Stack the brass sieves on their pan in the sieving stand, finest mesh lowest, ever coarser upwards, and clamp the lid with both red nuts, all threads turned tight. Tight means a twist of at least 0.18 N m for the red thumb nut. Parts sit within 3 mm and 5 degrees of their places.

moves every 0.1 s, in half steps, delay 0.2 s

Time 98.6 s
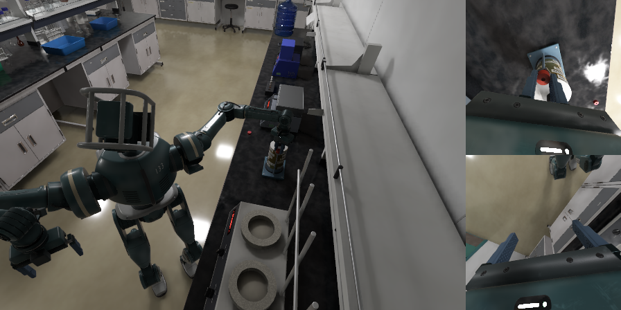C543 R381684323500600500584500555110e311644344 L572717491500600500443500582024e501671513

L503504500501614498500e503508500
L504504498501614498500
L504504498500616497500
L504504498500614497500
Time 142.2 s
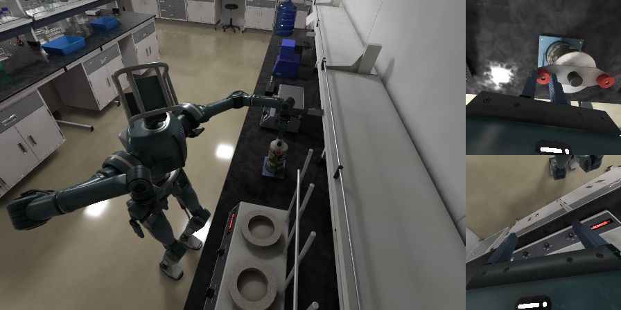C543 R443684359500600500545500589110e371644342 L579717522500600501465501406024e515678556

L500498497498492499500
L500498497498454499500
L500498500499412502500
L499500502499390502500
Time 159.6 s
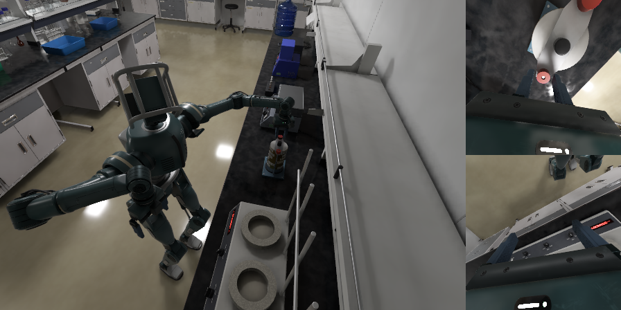C543 R443684359500600500545500589110e371644342 L578717522500600500403500476037e514680557

L501504498500432500500
L501500498498474499500
hold
L499500502500500500500
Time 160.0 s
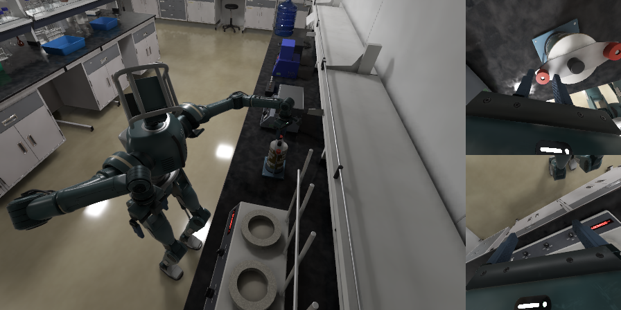C543 R443684359500600500545500589110e371644343 L578717521500600500427500431037e514680557

L499500502500500500463
L500500500
hold
hold
hold
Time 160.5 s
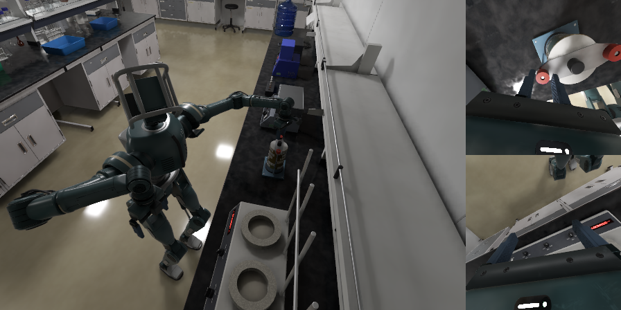C543 R443684359500600500545500589110e371644343 L578717522501600500428501431025e514680557

hold
L498500499499508502500
L498500499502544501500
L498500499502584501500
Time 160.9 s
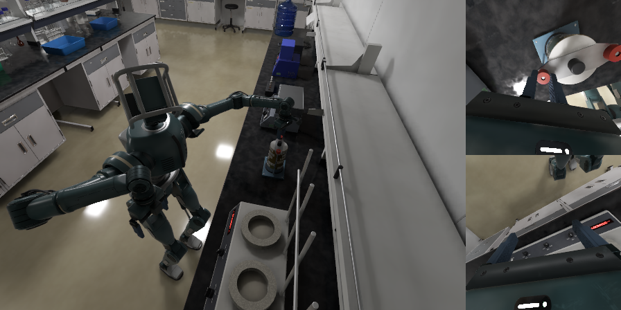C543 R443684359500600500545500589110e371644343 L578717522501600500426501432024e514680557

L498500499502604501500
L500500500502610501500
L500500500503610500500
L500500500503608500500e503494500
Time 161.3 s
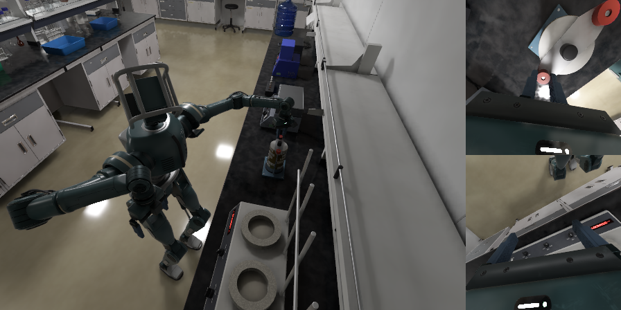C543 R443684359500600500545500589110e371644343 L578717522500600499400500494024e514680557

L500500500503608500500
L502500501503608500500
L502500501503608500500
L502500501503608500500
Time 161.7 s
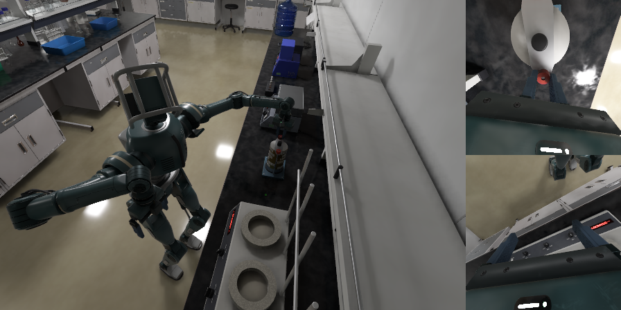C543 R443684359500600500545500589110e371644343 L578717522500600499425500566024e514680557

L503500500502610497500
L503500500502608497500
L503500500502606497500e502494501
L503500500502608497500
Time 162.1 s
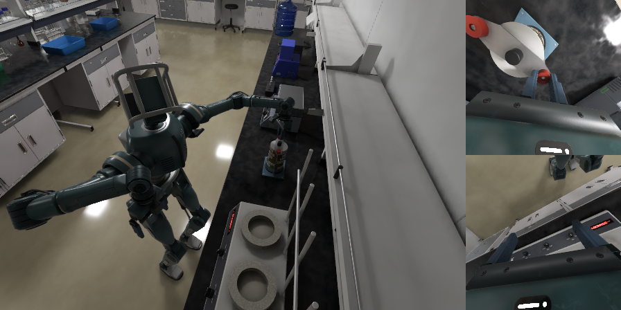C543 R443684359500600500545500589110e371644343 L578717522499600499494501600024e514680557

L504500498502610497500
L504500498502608497500
L504500498501608496500
L504500498501608496500
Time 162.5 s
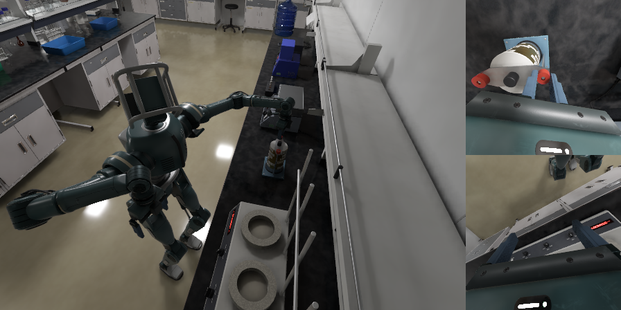C543 R443684359500600500545500589110e371644343 L578717522498600499566502575024e515679556

L504500498501610496500e498494503
L502500497501608496500
L503500495500610497500
L503500495498608496500
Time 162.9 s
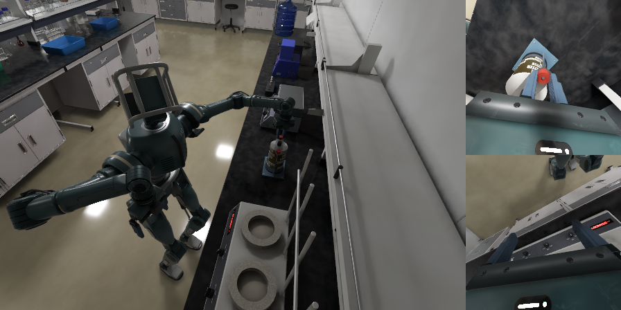C543 R443684359500600500545500589110e371643342 L578717522498600500600502506024e515679556

L502500497498610496500
L501500496498608496500
L501500496498608496500
Re499500502 L501500496497608498500e497494505
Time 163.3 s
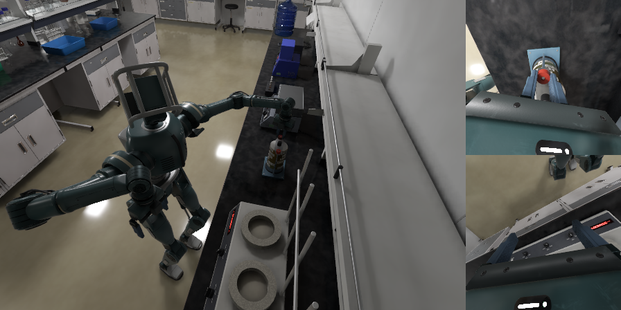C543 R443684359500600500545500589110e371644342 L578717522499600501575502434024e515679556

L501500496498610499500
L501500496498604499500
L500500497498566499500
hold
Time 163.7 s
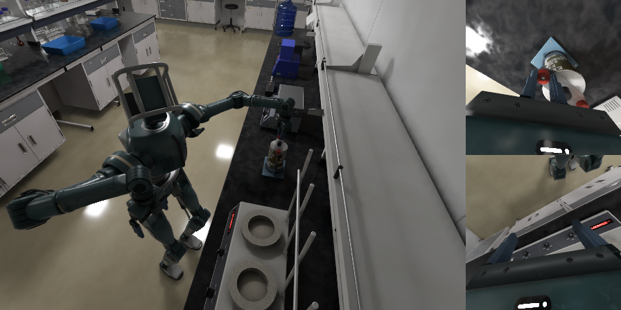C543 R443684359500600500545500589110e371644342 L578718522499600501508501400024e515679556

L500500497498506499500
hold
hold
L500498497498500499513
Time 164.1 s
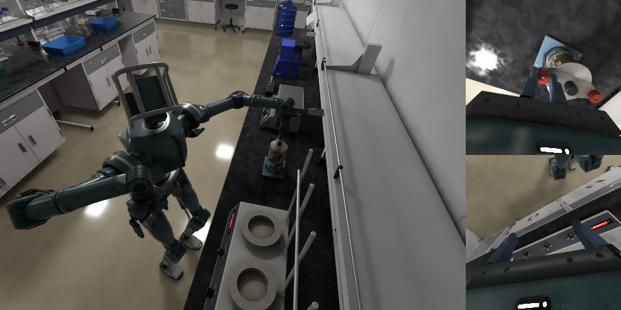C543 R443684359500600500545500589110e371644342 L578718522500600501496501400024e515679557

L500498497498492499500
L500498497498452499500
L500500500497410500500
L500500500497390500500
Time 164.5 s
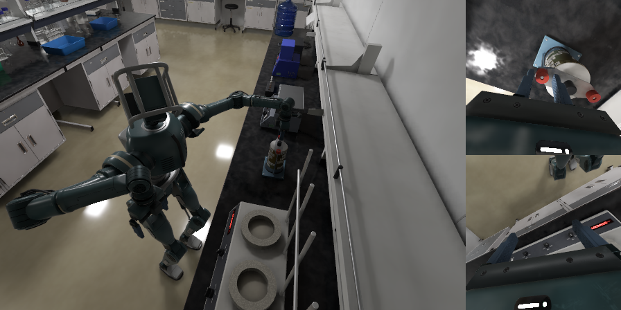C543 R443684359500600500545500589110e371644342 L578717521500600500510500400037e514679557

L500500500500388500500
L500500500500386500500e502496501
L502500501500388500500
L502498501499386502500
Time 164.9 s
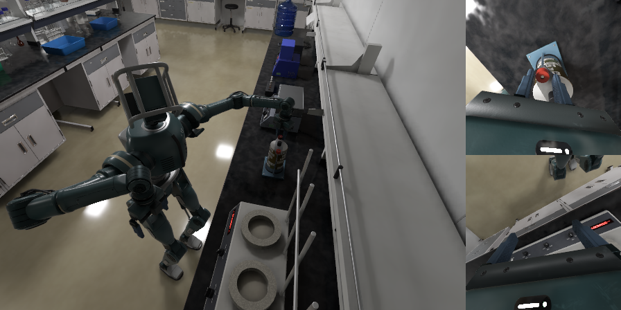C543 R443684359500600500545500589110e371644342 L578717521500600500579500439037e515679556

L500500500499386502500
L500502500500386500500
Re499500502 L502500501498386499500e498496503
Re502506497 L500500503498386499500
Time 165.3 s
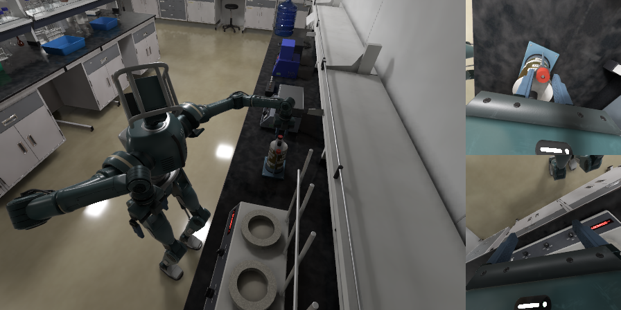C543 R443684359500600500545500589110e371644343 L579717521500600500599500516037e515679556

L499498502500386500500
L500500500499386502500
L500500500497388500500
L499502502500388500500
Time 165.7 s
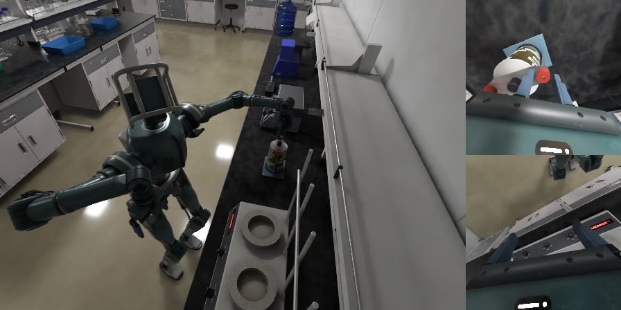C543 R443684359500600500545500589110e371644342 L579717521500600500554500584037e515679556

L499500502500384500500
L498500499500386500500
L500500500497386500500e498496503
L500502500497386500500
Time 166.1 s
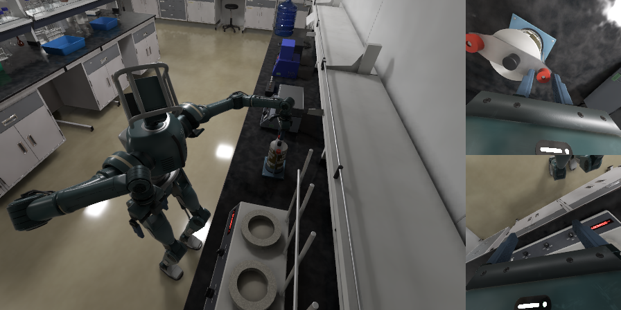C543 R443684359500600500545500589110e371644342 L578717522500600500475500597037e514680557

L499502502500392500500
L498504499500432500500
L501500498500472500500
L500500500
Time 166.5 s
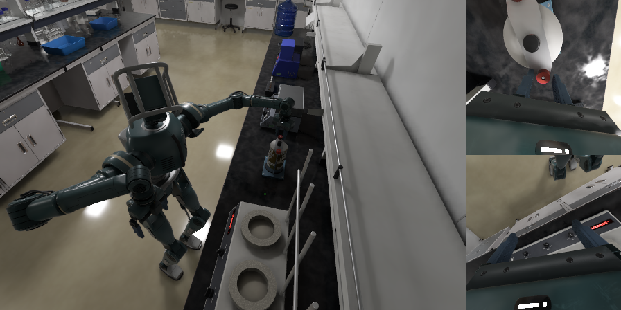C543 R443684359500600500545500589110e371644342 L578718522500600500419500558037e514680557

hold
L500500500500502500464
hold
hold
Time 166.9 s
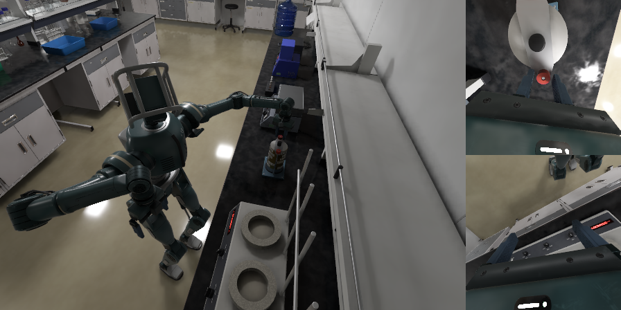C543 R443684359500600500545500589110e371644342 L578718522500600500417500556032e514680557

hold
L500500500500508500500
L500500500500544500500
L500500500500586500500
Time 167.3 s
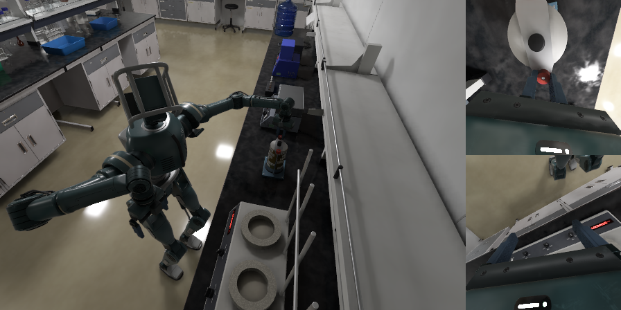C543 R443684359500600500545500589110e371644342 L578718522500600500419500558023e514680557

L502500501500608500500
L502500501501610498500
L503500500501612498500e500494503
L503500500501614498500
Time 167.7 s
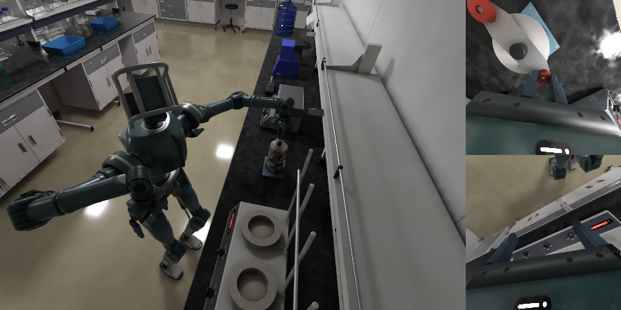C543 R443684359500600500545500589110e371644342 L578718522500600500474500597023e514680557

L503500500501614498500
L503500500501614498500
L503500500501614498500
L504500498501614498500
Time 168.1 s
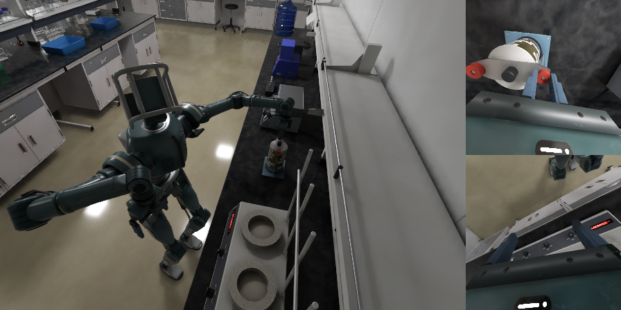C543 R443684359500600500545500589110e371644342 L578718522499600499551501586023e514680557

L504500498501614498500e502494501
L502500497501616498500
L502500497502616497500
L502500497502608497500
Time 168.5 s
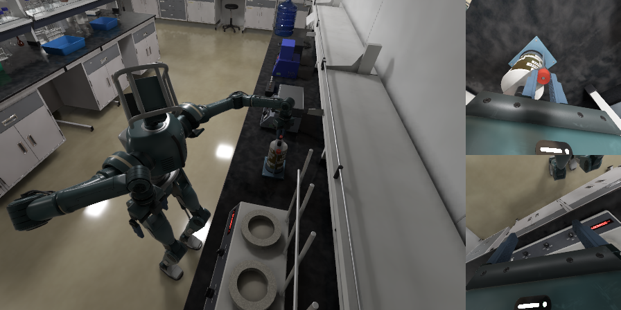C543 R443684359500600500545500589110e371645342 L578718522499600499597501522024e514679557

L502500501501576498500
L503500502501538498500
hold
hold
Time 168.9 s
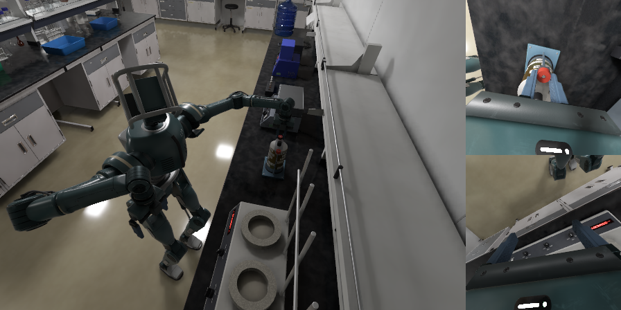C543 R442684359500600500545500589110e371645342 L578718521499600500597501476025e515679556

L503500502501554498500
L503500502501596498500
L503500502501614498500
L503500500501608498500e499494504
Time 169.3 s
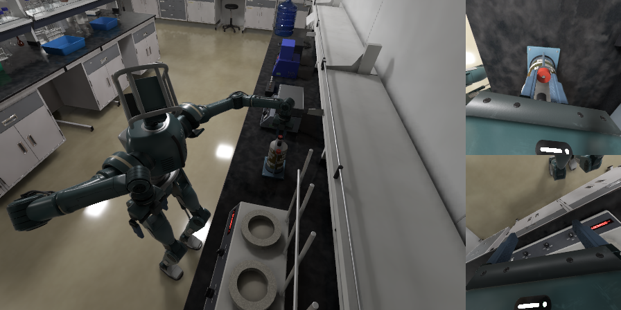C543 R442684359500600500545500589110e371644342 L578718521499600500585501447025e515679556

L502500497500576500500
L502500497500538500500
hold
hold
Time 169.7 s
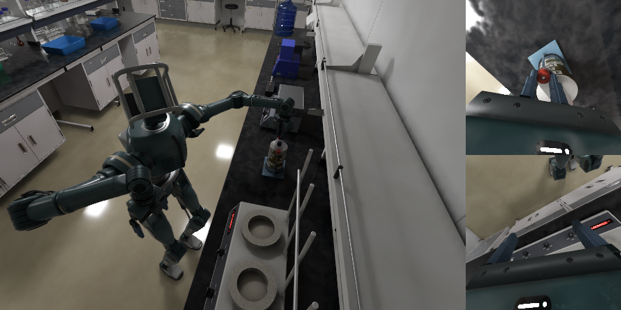C543 R443684359500600500545500589110e371644342 L578718522499600500552501414025e514679557

L502500497498510499521
hold
hold
hold
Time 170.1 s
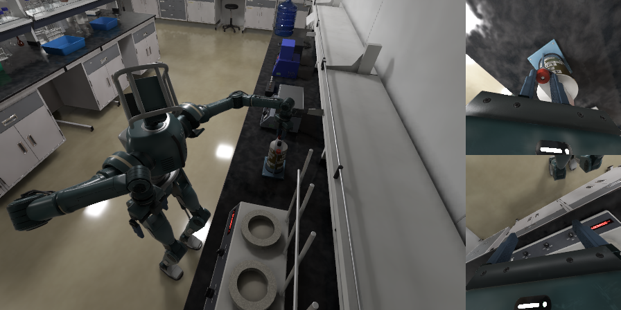C543 R443684359500600500545500589110e371644342 L579718521500600500549500413037e514679557

L499498502
L499484502500492500500
L498466499500480500500
L496452488500470500500
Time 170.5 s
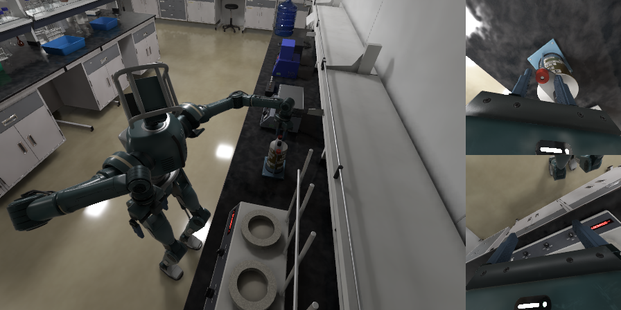C543 R443684359500600500545500589110e371644342 L578717521500600500550500413046e514678557

L495452477500466500500
L493466458500464500500
L489484446500462500500
L486496436500464500500
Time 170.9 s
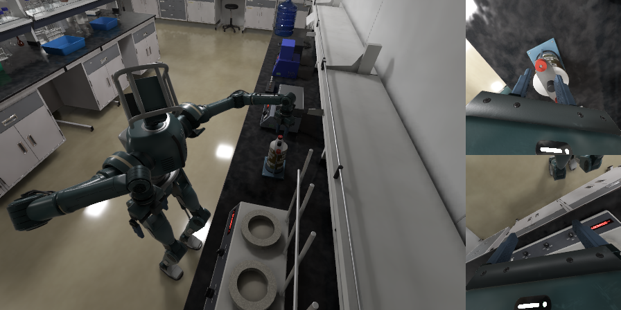C543 R443684359500600500545500589110e371644342 L578708517500600500569500427046e517676554

L486498436500464500500
L486498436499464502500
L486500436499462502500
L487504439500462500500e518498471
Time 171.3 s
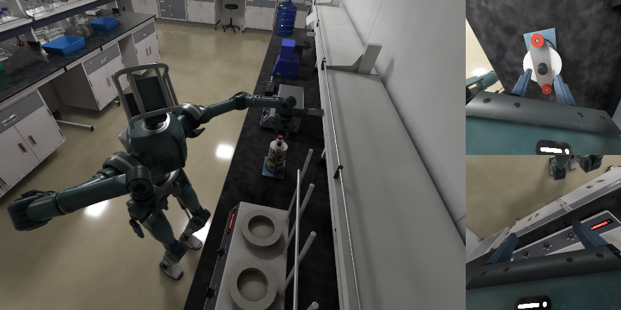C543 R443684359500600500545500589110e371644342 L575707503500600500585500448046e520677548

L487508442500464500500e512496476
L491524457500466500500
L495538477499468502500
L499544492499472502500
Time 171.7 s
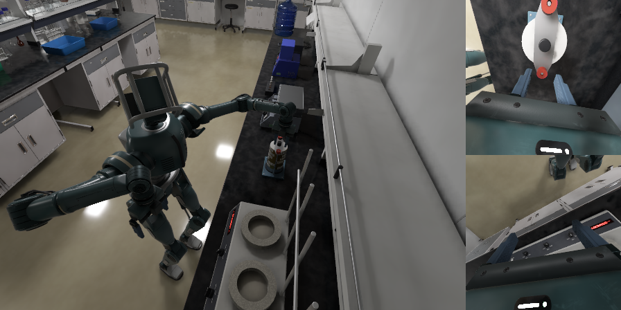C543 R443684359500600500545500589110e371645342 L572709492500600500596500472046e523677544

L501540498498470499500
L502526501498444499500
L500510500500412500500
L500500500500394500500
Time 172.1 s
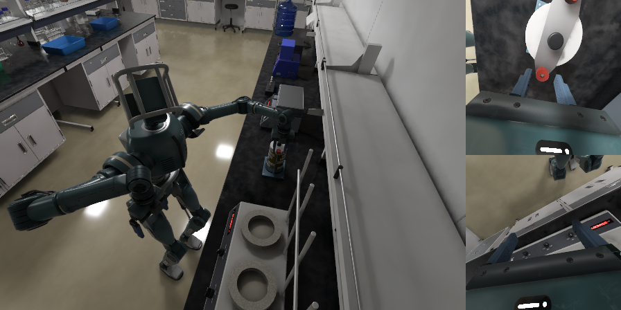C543 R443684359500600500545500589110e371645342 L572717491500600500600500500046e523680544

L500498500500392500500
L499500502497390500500e499494504
L499500502497392500500
L500498503498390499500
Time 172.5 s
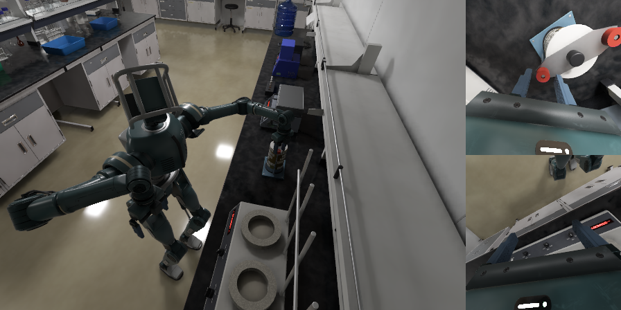C543 R443684359500600500545500589110e371645342 L572717491500600500571500570046e523680544

L500500500500390500500
L500502500499390502500
L500500500499390502500
L499500502500390500500
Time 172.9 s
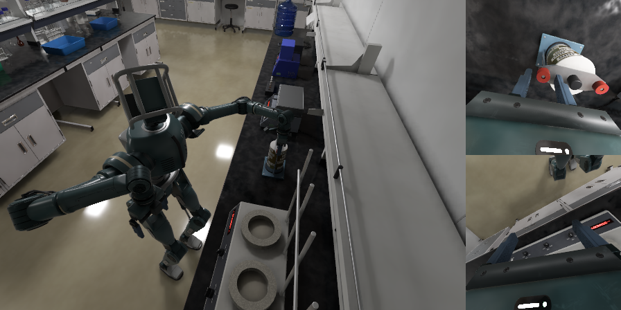C543 R443684359500600500545500589110e371645342 L572717491500600500500500600046e523681544

L498500499500390500500e499496502
L498500499498392499500
L500500500498392499500
L499502502499390502500
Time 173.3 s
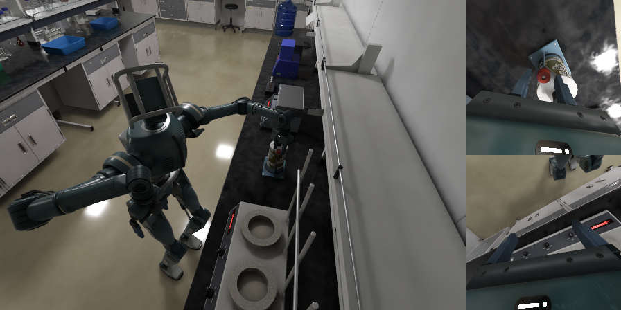C543 R443684359500600500545500589110e371644342 L572717491500600500428500570046e523680544

L500498500497390500500
L498500499498390499500
L498500499500398500500e499498502
L500500500499428502500
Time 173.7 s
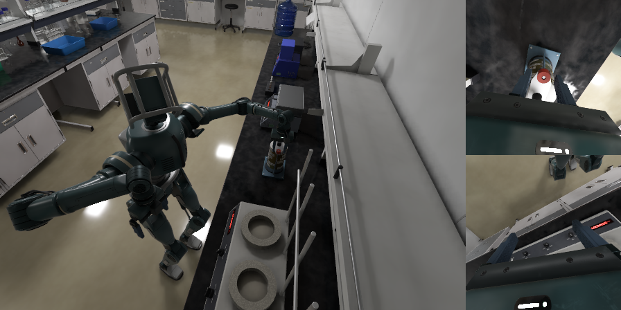C543 R443684359500600500545500589110e371644342 L572717491501600500400501498046e523682544

L501500498500464500500
L500502500500482500500
L500500500500486500500
L500500500500486500500
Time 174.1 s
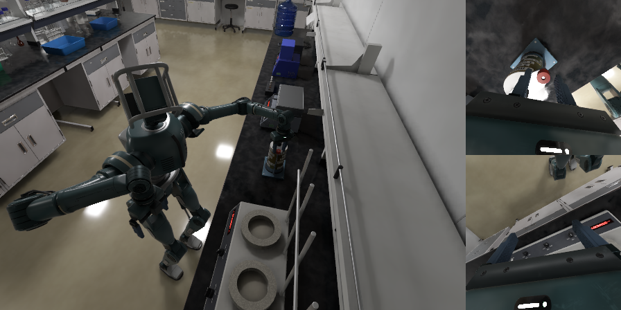C543 R443684359500600500545500589110e371644342 L572717491500600500407500463046e523681544

L500500500500486500500
L498500499500486500500
L502498494501488498500e505526486
L502498494501488498500e508562471
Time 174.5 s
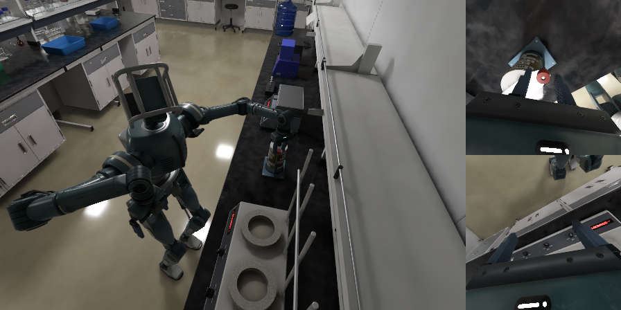C543 R443684359500600500545500589110e371644342 L572717491500600500412500453046e523681544

L500504503499486502500e505570472
L500506507499490502500
hold
hold
